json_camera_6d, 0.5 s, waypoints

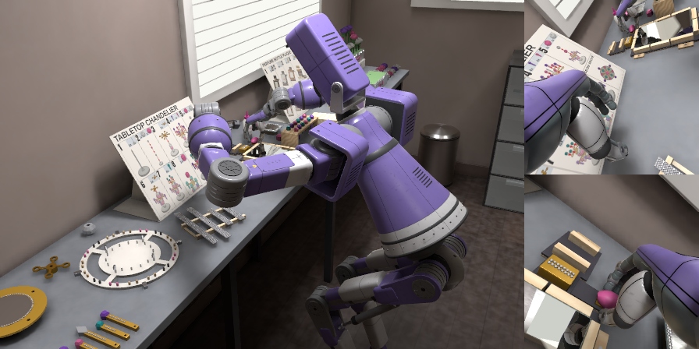R -32 -143 2081, -4 88 48, -89 -25 39, 27, tips 15 24 125, 23 66 125, 7 67 126, -11 43 55. L -149 -40 1602, 3 89 45, 15 44 -89, 54, tips 14 -12 125, 23 -81 126, 7 -81 125, -10 -40 66. Base. Camera 827, -3 -89 -45
{"right": {"position": [-0.032, -0.143, 2.081], "rotation": [-0.464, 0.412, -0.784, -0.885, -0.253, 0.390], "gripper": 0.027, "thumb": [0.015, 0.024, 0.125], "index": [0.023, 0.066, 0.125], "middle": [0.007, 0.067, 0.126], "ring": [-0.011, 0.043, 0.055]}, "left": {"position": [-0.149, -0.040, 1.602], "rotation": [0.989, -0.091, 0.121, 0.149, 0.438, -0.887], "gripper": 0.054, "thumb": [0.014, -0.012, 0.125], "index": [0.023, -0.081, 0.126], "middle": [0.007, -0.081, 0.125], "ring": [-0.010, -0.040, 0.066]}, "base": [0.000, 0.000, 0.000]}

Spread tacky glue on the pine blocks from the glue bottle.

{"right": {"position": [-0.032, -0.146, 2.080], "rotation": [-0.464, 0.413, -0.784, -0.885, -0.253, 0.391], "gripper": 0.035, "thumb": [0.015, 0.021, 0.125], "index": [0.023, 0.070, 0.125], "middle": [0.007, 0.072, 0.126], "ring": [-0.010, 0.040, 0.064]}, "left": {"position": [-0.149, -0.040, 1.602], "rotation": [0.988, -0.091, 0.121, 0.149, 0.438, -0.886], "gripper": 0.054, "thumb": [0.015, -0.012, 0.125], "index": [0.023, -0.082, 0.126], "middle": [0.007, -0.081, 0.125], "ring": [-0.010, -0.040, 0.066]}, "base": [0.000, 0.000, 0.000]}
